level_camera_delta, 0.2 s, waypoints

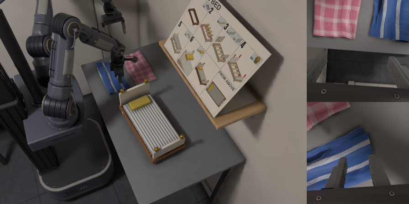R -170 1185 1031, 0 100 0, 11 0 -99, 35. L -210 1112 1305, 14 94 -31, -91 0 -41, 100. Base. Camera 2019, 1 81 59, 100 -1 0

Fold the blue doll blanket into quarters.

R486503495500483500500 L486487507493500497507 B500500500
